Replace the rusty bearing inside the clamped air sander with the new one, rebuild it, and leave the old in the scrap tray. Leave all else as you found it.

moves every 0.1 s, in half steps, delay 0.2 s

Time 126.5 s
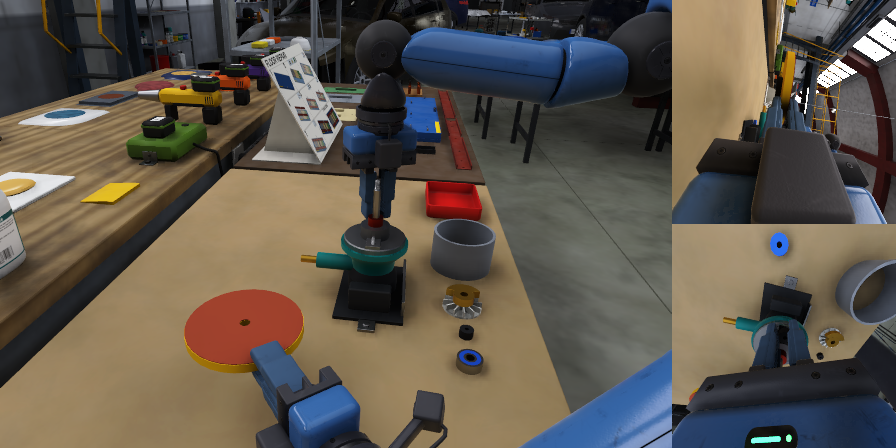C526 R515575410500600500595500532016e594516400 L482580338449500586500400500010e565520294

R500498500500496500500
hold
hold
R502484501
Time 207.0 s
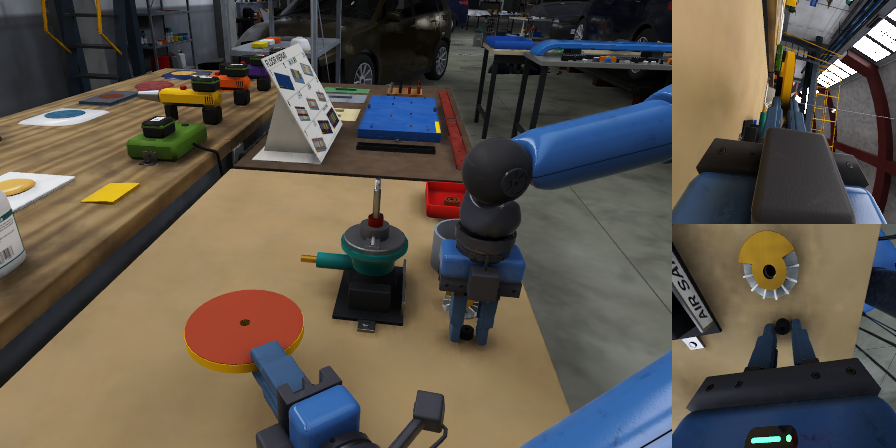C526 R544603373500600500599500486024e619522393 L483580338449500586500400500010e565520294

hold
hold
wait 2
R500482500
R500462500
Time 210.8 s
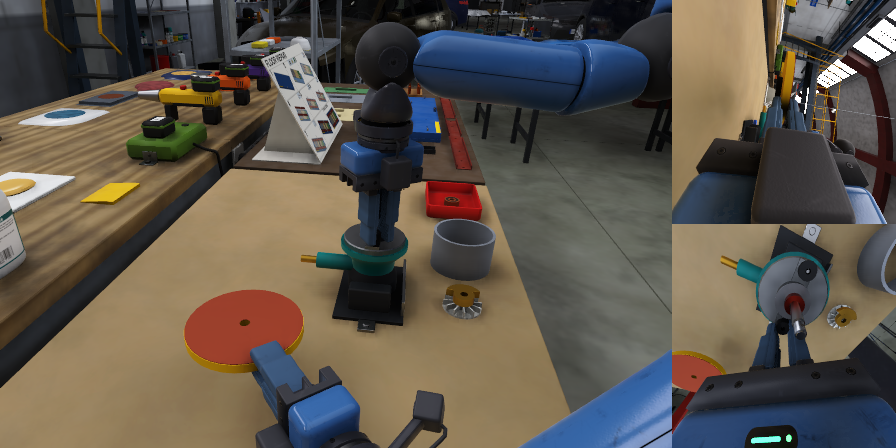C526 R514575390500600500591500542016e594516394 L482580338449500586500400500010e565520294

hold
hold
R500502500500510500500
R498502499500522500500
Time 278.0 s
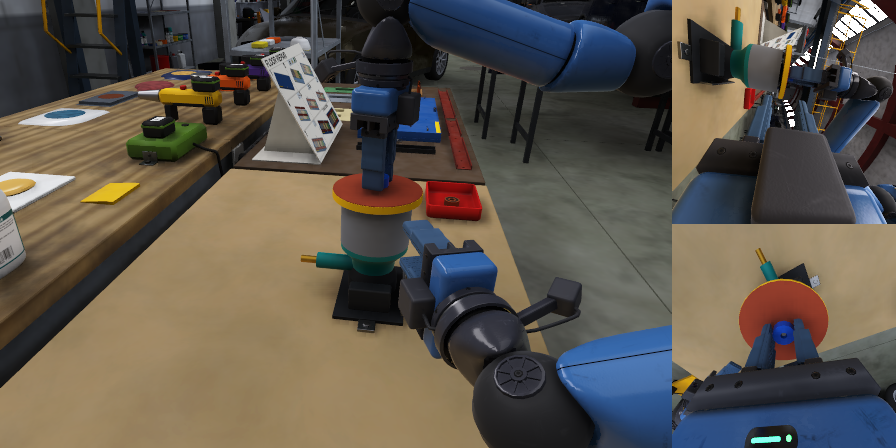C526 R514559400500600500537500593027e593515397 L521562364481500598500400500034e601522294

hold
hold
hold
R502500501500518500500
R502500501500538500500
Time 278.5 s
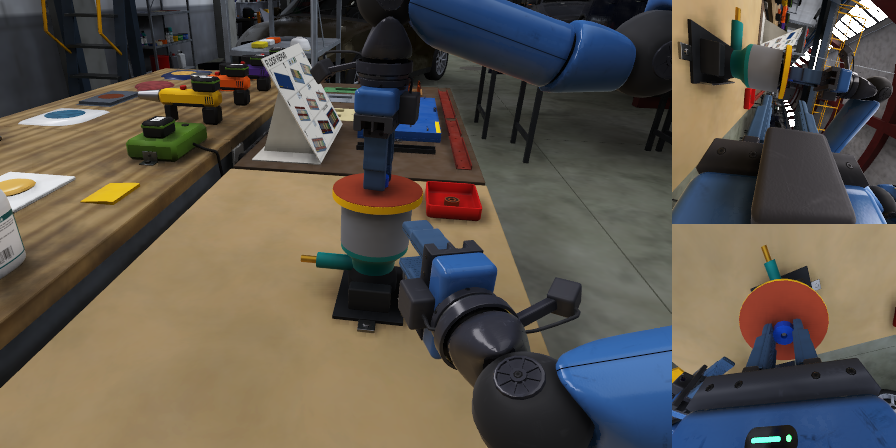C526 R514559400500600500531500595027e593515397 L521562364481500598500400500034e601522294

R502500501500568500500
R502500501500596500500
R502500501500606500500
R502500501500608500500
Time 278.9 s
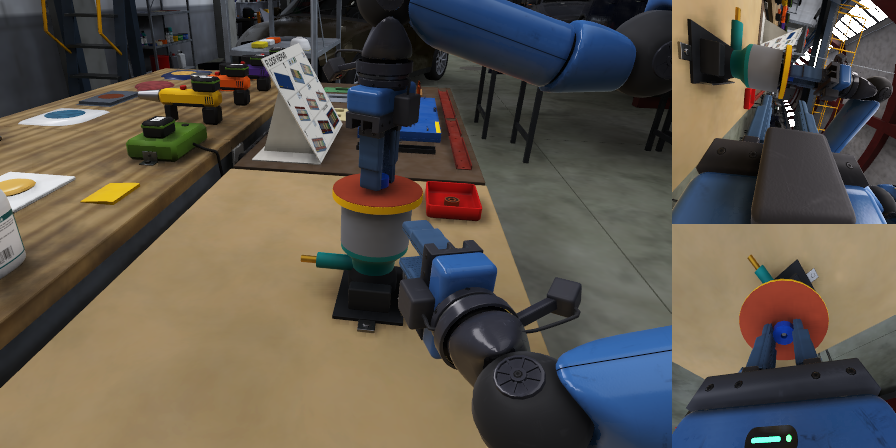C526 R514559400500600500565500576027e593515397 L521562364481500598500400500034e601522294

R502500501500610500500
R502500501500610500500
R500500500500608500500
R500500500500608500500
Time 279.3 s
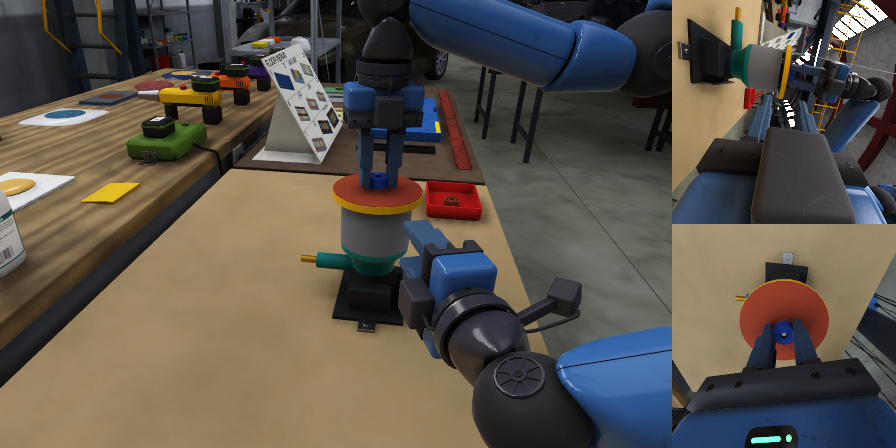C526 R514559400500600500600500503027e593515397 L521562364481500598500400500034e601522294

R500500500500608500500
R500500500500608500500
R499500502500608500500
R499500502500610500500
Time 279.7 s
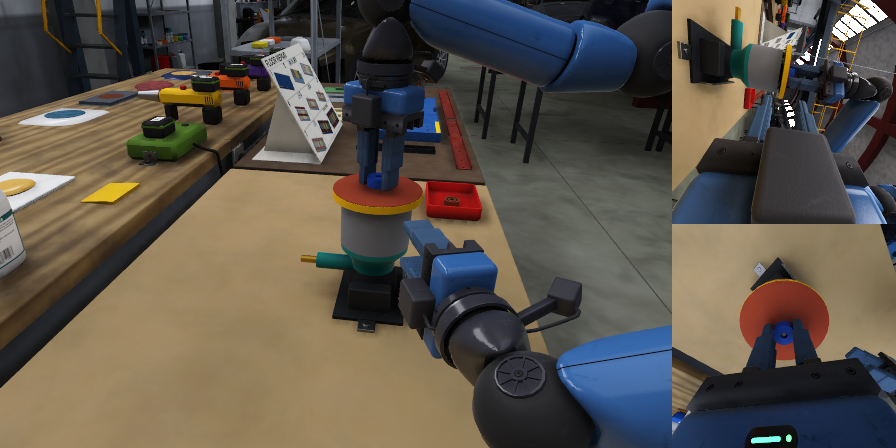C526 R514559400500600500569500428027e593515397 L521562364481500598500400500034e601522294

R499500502500610500500
R499500502500608500500
R499500502500608500500
R499500502500608500500
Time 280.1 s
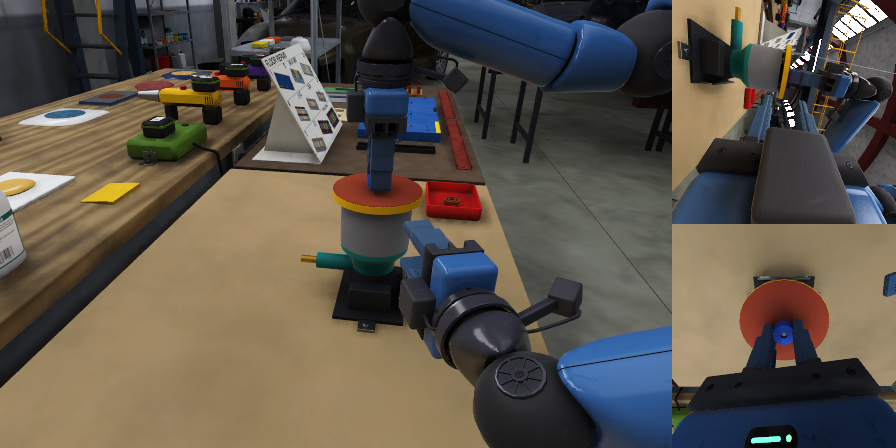C526 R514559400500600500493500400027e593515397 L521562364481500598500400500034e601522294

R499500502500610500500
R499500502500610500500
R500500503500608500500
R500500503500608500500
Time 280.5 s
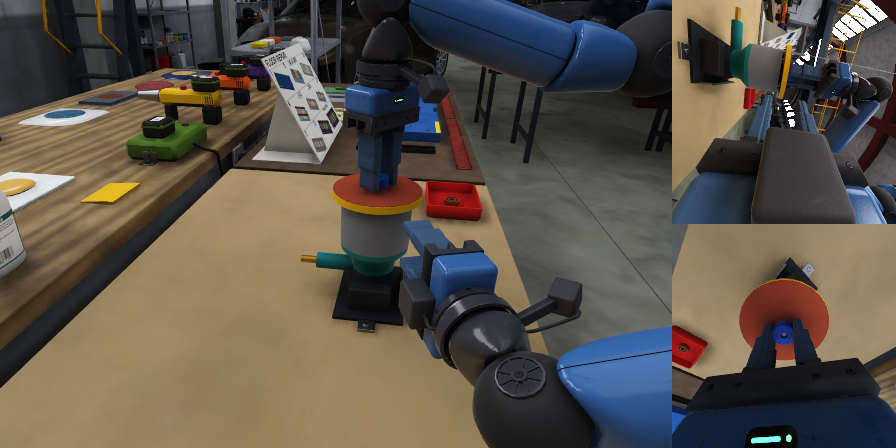C526 R514559400500600500421500439027e593515397 L521562364481500598500400500034e601522294

R500500503500610500500
R500500503500610500500
R500500503500608500500
R500500503500608500500
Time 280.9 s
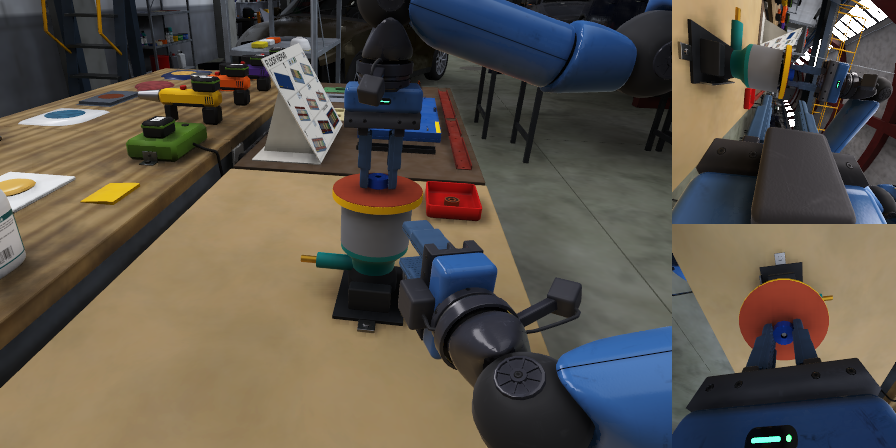C526 R514559400500600500402500517027e593515397 L521562364481500598500400500034e601522294

R500500503500608500500
R500500503500604500510
R500500503500580500500
R502500501500546500500
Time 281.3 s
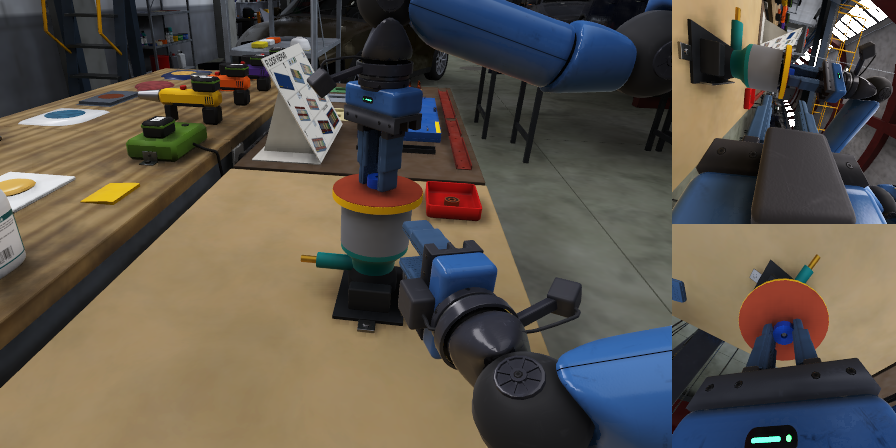C526 R514559400500600500446500584027e593515397 L521562364481500598500400500034e601522294

R502500501500508500500
R502500501500472500500
R500500500500434500500
R500500500500404500500
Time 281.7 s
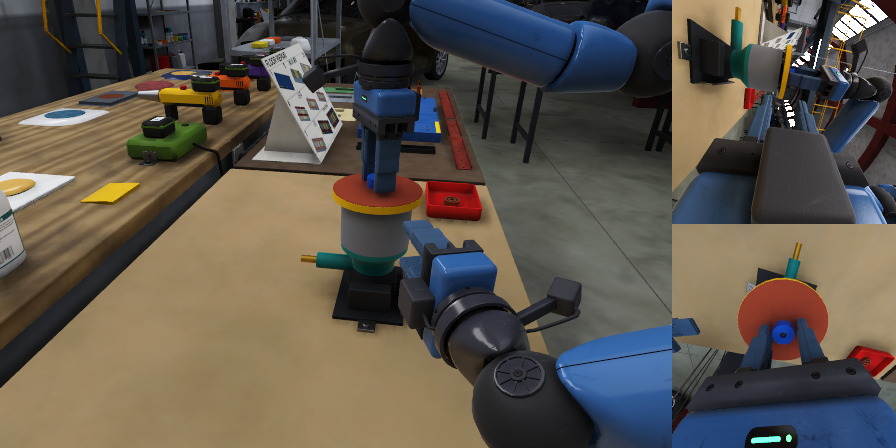C526 R514559400500600500468500595037e593515397 L521562364481500598500400500034e601522294

R500498500500394500500
R500498500500392500500
R500500500500390500500
R500500500500392500500
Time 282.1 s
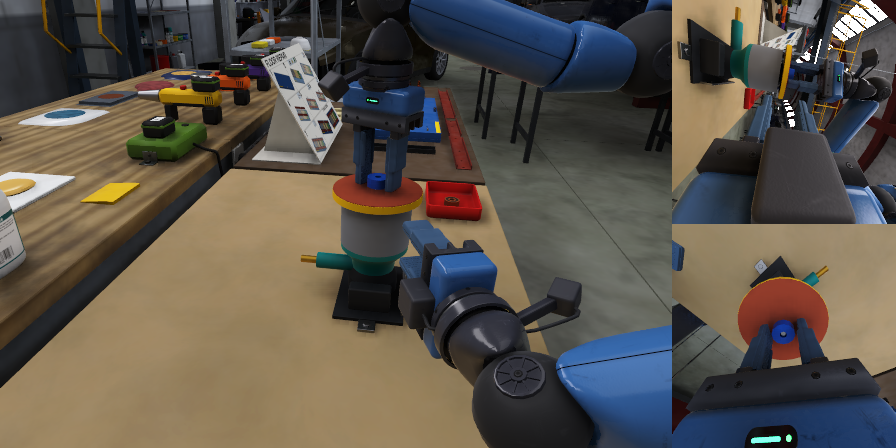C526 R514559400500600500413500550037e593515397 L521562364481500598500400500034e601522294

R500500500500392500500
R500500500500392500500
R500500500500392500500
R500500500500390500500
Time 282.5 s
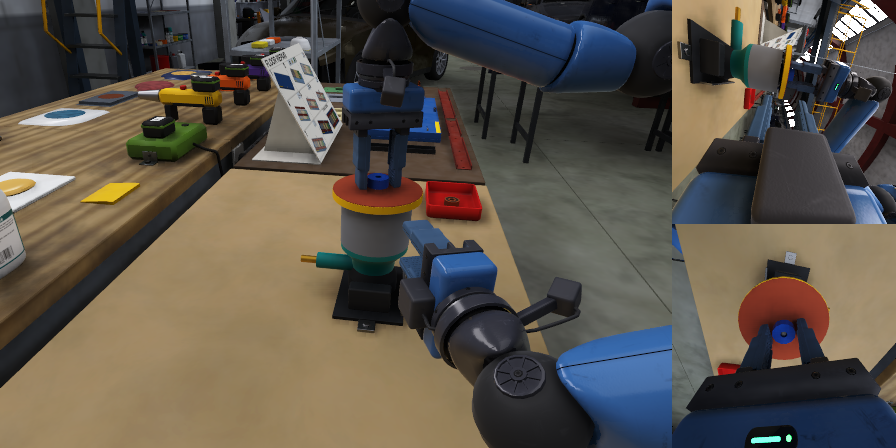C526 R514559400500600500405500469037e593515397 L521562364481500598500400500034e601522294

R500498500500390500500
R500498500500392500500
R501500498500392500500
R501500498500392500500
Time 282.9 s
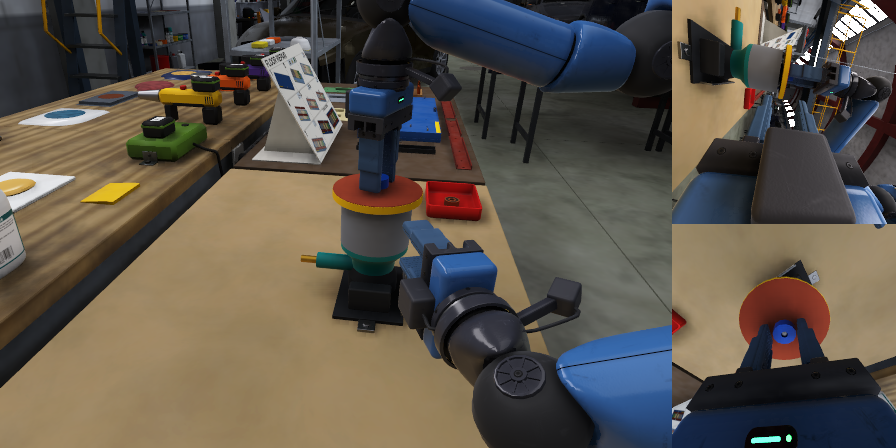C526 R514559400500600500460500409037e593515397 L521562364481500598500400500034e601522294

R500500500500392500500
R500500500502392501500
R502500501502392501500
R502498501500392500500
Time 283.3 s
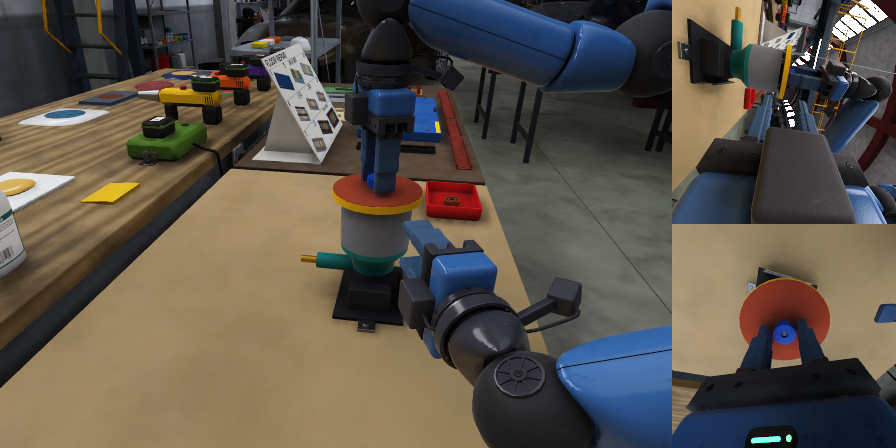C526 R514559400500600500540500408037e593515397 L521562364481500598500400500034e601522294

R500498500500392500500
R500500500500392500500
R500500500500392500500
R500500500500390500500
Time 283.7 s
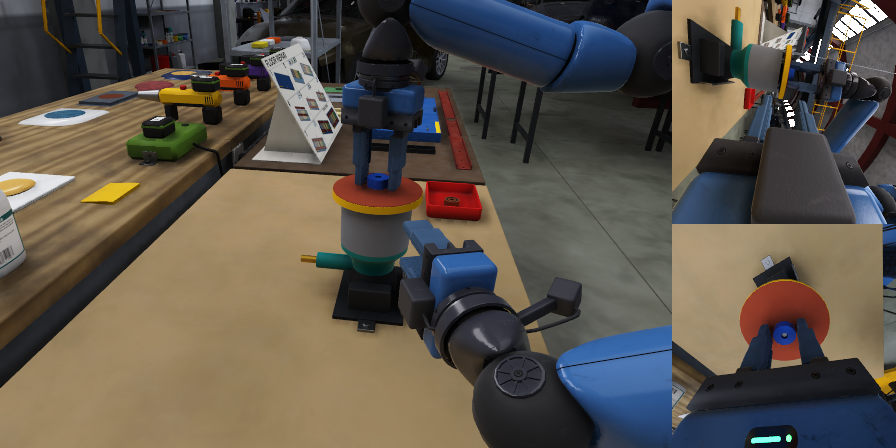C526 R514559400500600500595500468037e593515397 L521562364481500598500400500034e601522294

R500500500500390500500
R500500500500392500500
R501498498500392500500
R501498498502396501463
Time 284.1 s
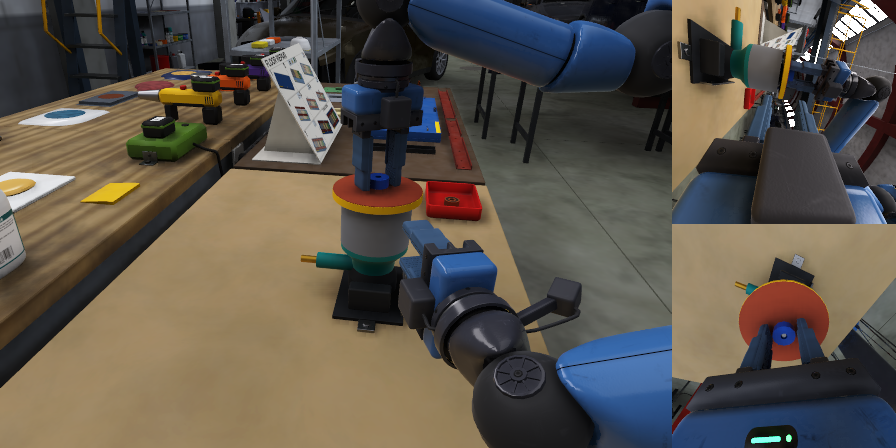C526 R514559400500600500587500549037e593515397 L521562364481500598500400500034e601522294

R500500500502422501500
R500500500500452500500
R500500500500476500500
hold
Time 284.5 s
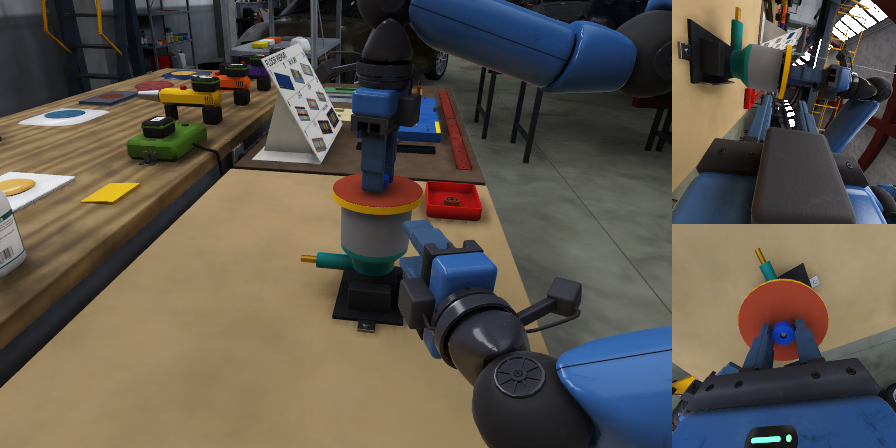C526 R514559400500600500537500593027e593515397 L521562364481500598500400500034e601522294

hold
hold
hold
R502500501500516500500
R502500501500538500500
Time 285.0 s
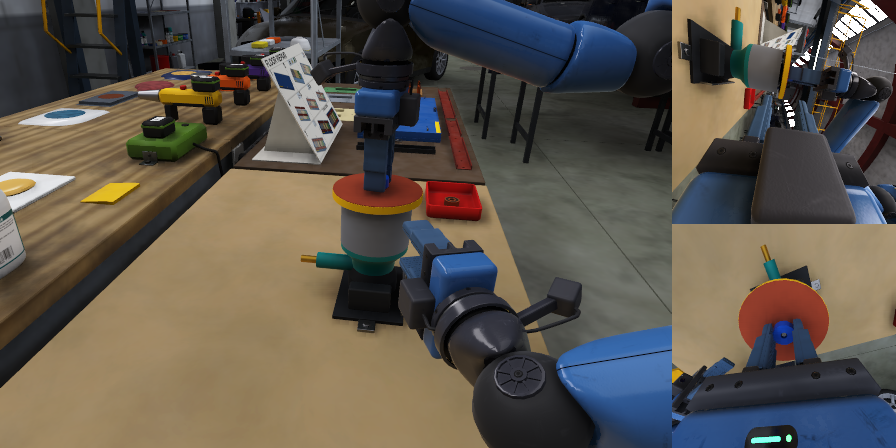C526 R514559400500600500531500595027e593515397 L521562364481500598500400500034e601522294

R502500501500568500500
R502500501500594500500
R502500501500606500500
R502500501500610500500
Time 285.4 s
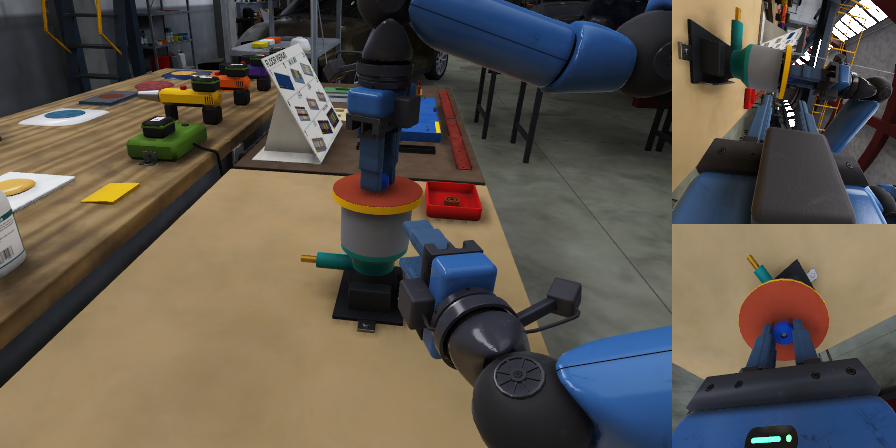C526 R514559400500600500565500576027e593515397 L521562364481500598500400500034e601522294

R502500501500610500500
R502500501500608500500
R502500501500608500500
R500500500500608500500
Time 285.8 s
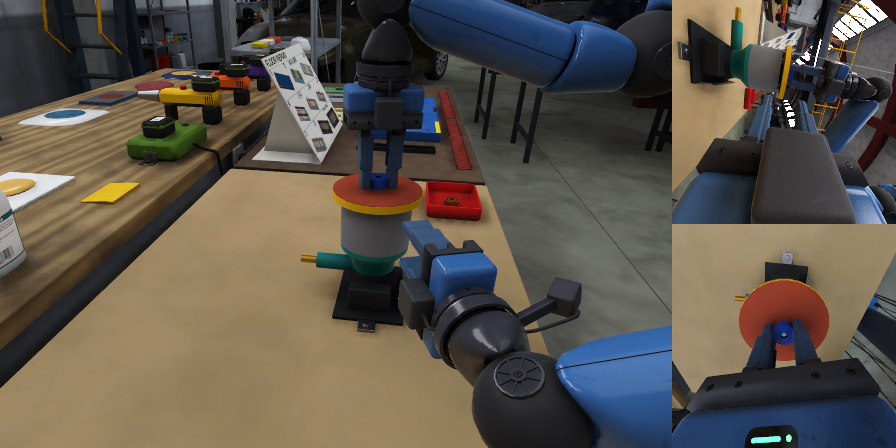C526 R514559400500600500600500503027e593515397 L521562364481500598500400500034e601522294

R499500502500608500500
R499500502500608500500
R500500503500610500500
R500500503500610500500
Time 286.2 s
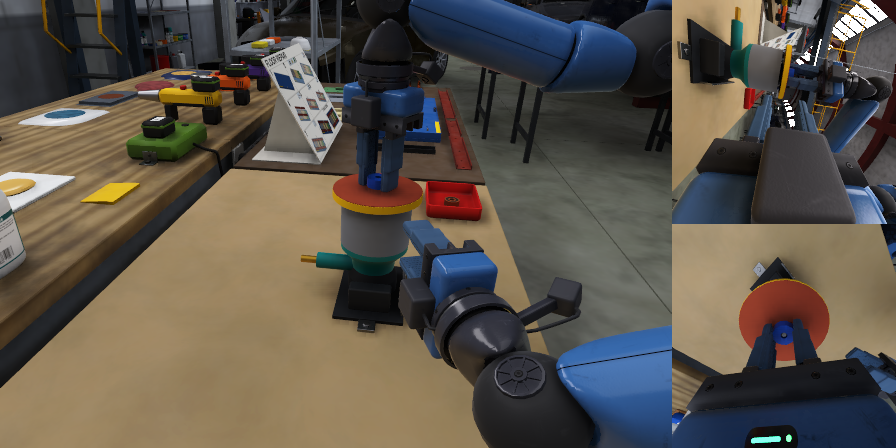C526 R514559400500600500569500428027e593515397 L521562364481500598500400500034e601522294

R500500503500608500500
R499500502500608500500
R499500502500610500500
R500500503502608501500
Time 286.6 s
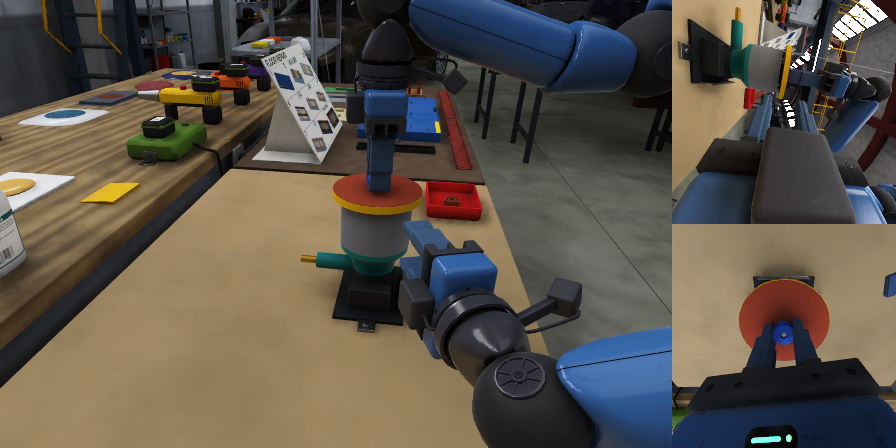C526 R514560400500600500493500400027e593515397 L521562364481500598500400500034e601522294

R500500503500608500500
R500500503500610500500
R500500503502608501500
R500498503500608500500
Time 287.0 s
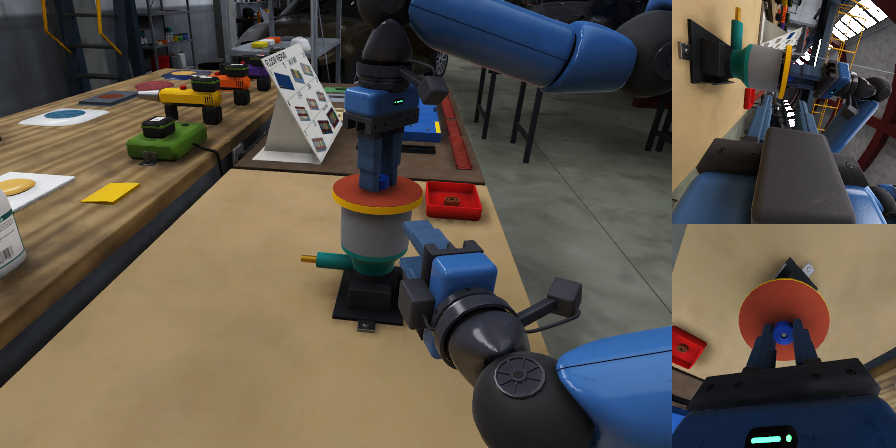C526 R514560400500600500421500438027e593515397 L521562364481500598500400500034e601522294

R500498503500608500500
R500498503500610500500
R500498503500610500500
R500500503500608500500
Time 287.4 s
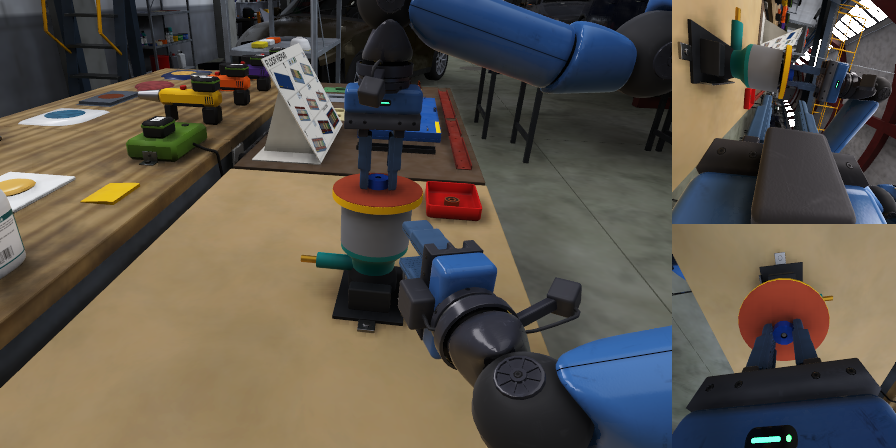C526 R514560400500600500401500517027e593515397 L521562364481500598500400500034e601522294

R500500503500608500500
R500500503500604500510
R500498503500580500500
R500498503500546500500
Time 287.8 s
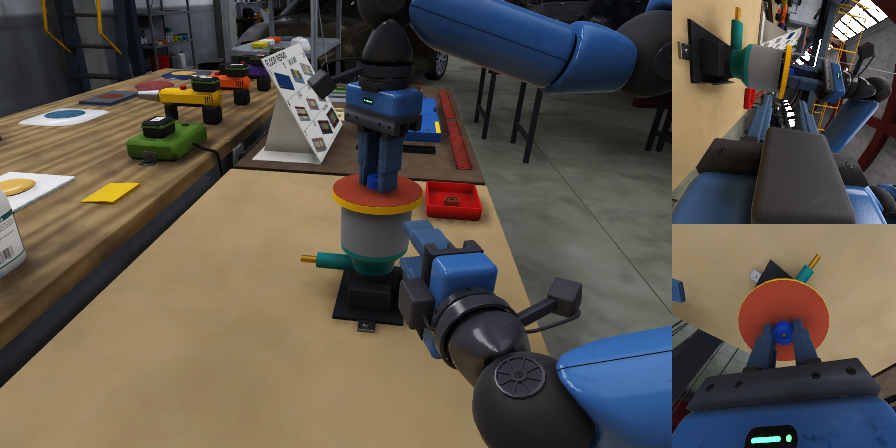C526 R514560400500600500446500584027e593515397 L521562364481500598500400500034e601522294

R500498503500506500500
R500498503500472500500
R500500500500434500500
R501500498500404500500
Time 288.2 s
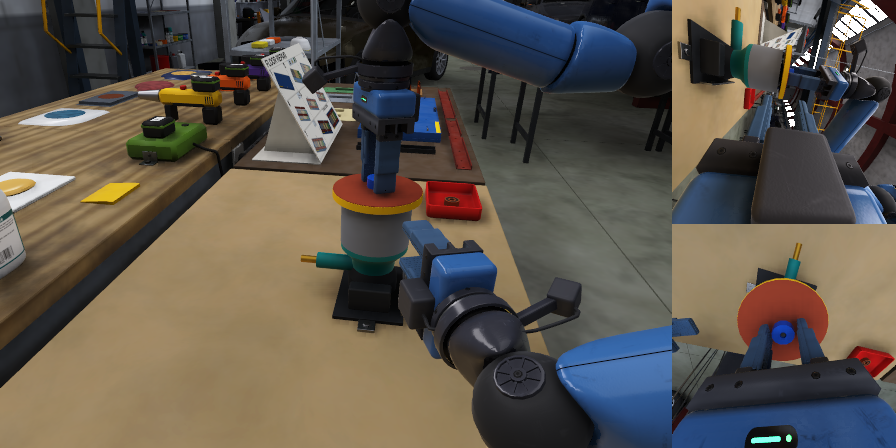C526 R514560400500600500467500594037e593515397 L521562364481500598500400500034e601522294

R501500498500394500500
R500500500500392500500
R500500500500392500500
R500498500500392500500
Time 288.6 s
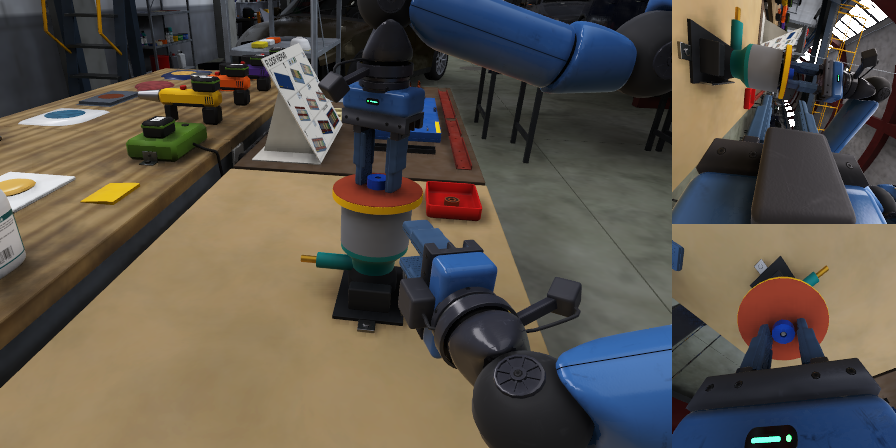C526 R514560400500600500413500550037e593515397 L521562364481500598500400500034e601522294

R500498500500392500500
R500500500500390500500
R500500500500390500500
R500500500500392500500
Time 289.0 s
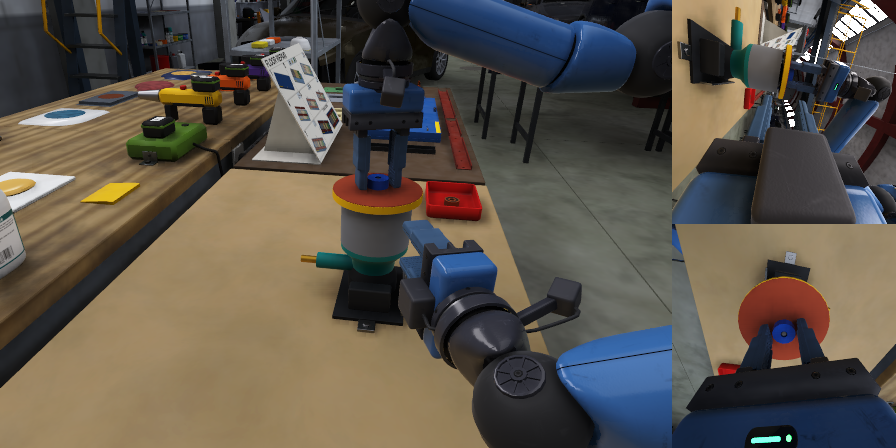C526 R514560400500600500405500469037e593515397 L521562364481500598500400500034e601522294

R500500500500392500500
R500500500500392500500
R500498500500392500500
R501498498500392500500
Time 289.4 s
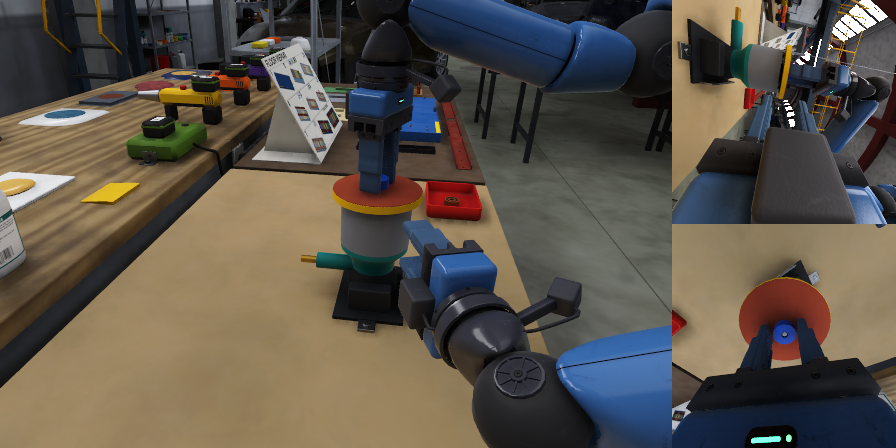C526 R514560400500600500459500409037e593515397 L521562364481500598500400500034e601522294

R501500498500392500500
R500500500500392500500
R500500500500390500500
R500500500500390500500
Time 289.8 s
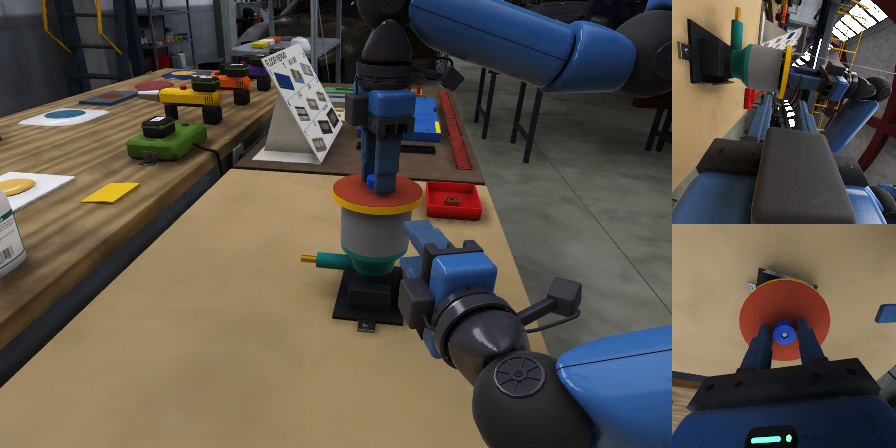C526 R514560400500600500540500408037e593515397 L521562364481500598500400500034e601522294

R500500500500392500500
R500498500500392500500
R502498501500392500500
R502500501500392500500
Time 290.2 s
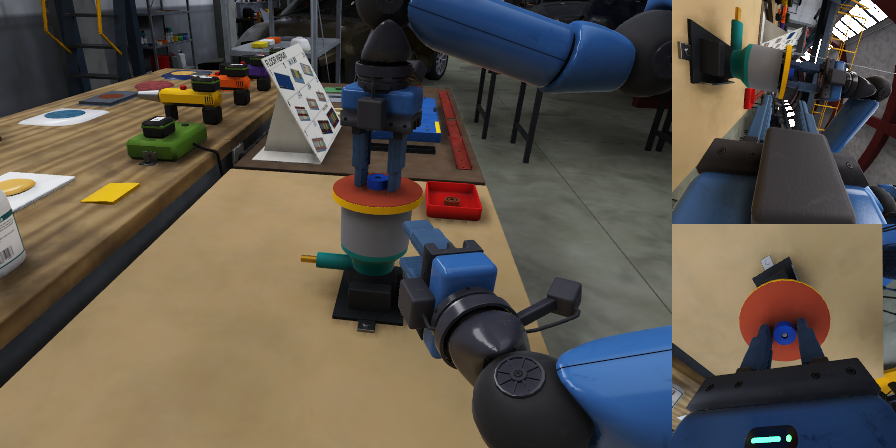C526 R514560400500600500595500469037e592515397 L521562364481500598500400500034e601522294

R500500500500392500500
R501500498499392502500
R501498498499392502500
R500500500500396500463
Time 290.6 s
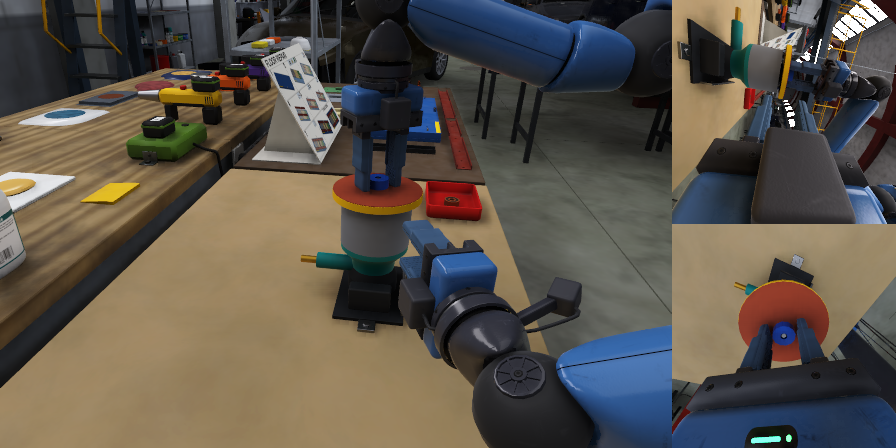C526 R514560400500600500587500549037e592515397 L521562364481500598500400500034e601522294

R500500500500422500500
R500500500500450500500
R500500500500476500500
hold
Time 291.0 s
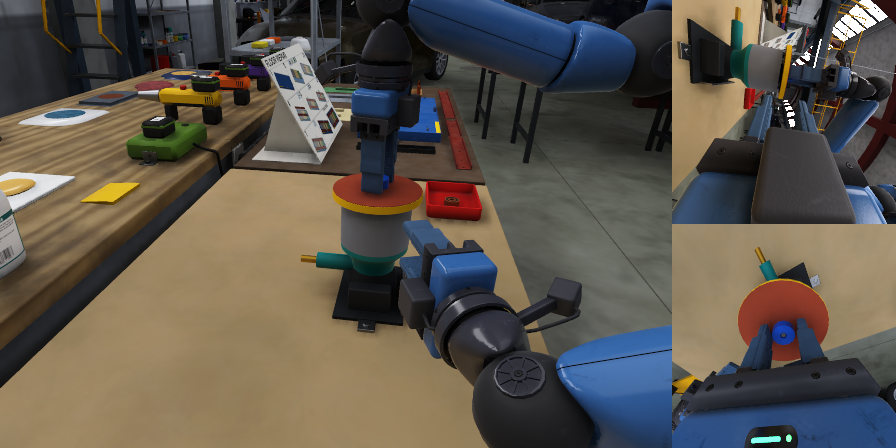C526 R514560400500600500537500593037e593515397 L521562364481500598500400500034e601522294

hold
hold
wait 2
R502498501502516501500
R502498501502538501500
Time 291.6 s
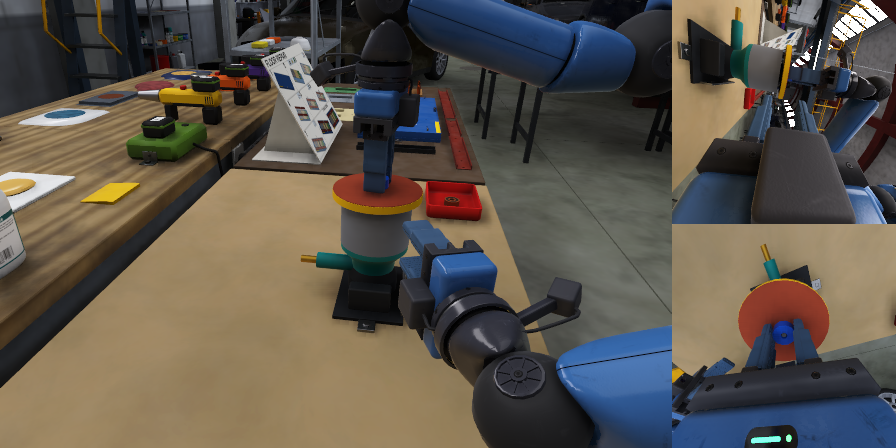C526 R514560400500600500531500595028e593515397 L521562364481500598500400500034e601522294

R502498501500568500500
R502498501500594500500
R502498501500606500500
R502498501500608500500
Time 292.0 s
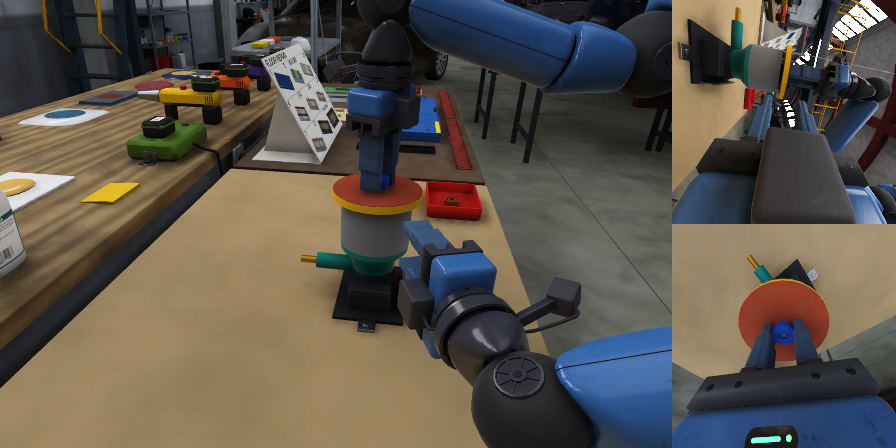C526 R514560400500600500565500576028e593515397 L521562364481500598500400500034e601522294

R502498501500608500500
R502498501500608500500
R502498501500608500500
R500498500500608500500
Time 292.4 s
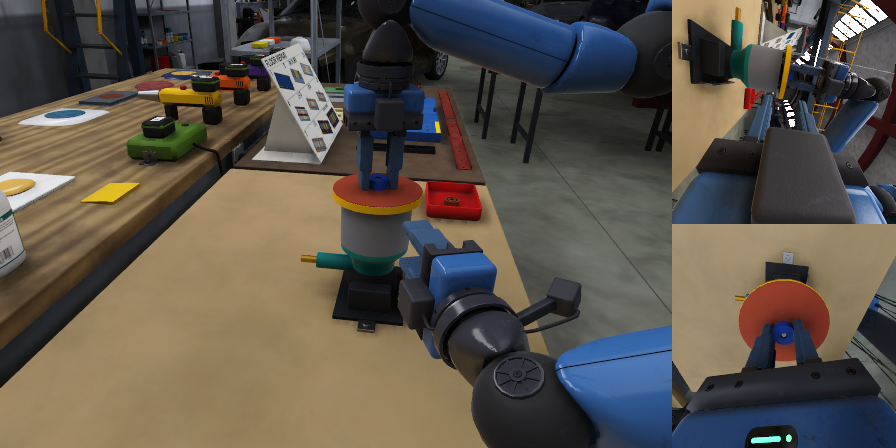C526 R514560400500600500600500503028e593515397 L521562364481500598500400500034e601522294

R500498500500610500500
R499498502500610500500
R500498503500608500500
R500498503500608500500
